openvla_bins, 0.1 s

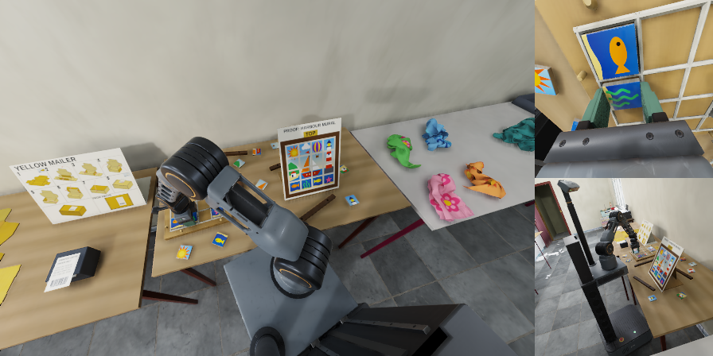R -333 171 770, 0 60 80, -31 -76 57, 48. Base. Camera 753, 0 -60 -80

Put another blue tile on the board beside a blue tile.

128 128 128 128 128 128 172 128 128 128
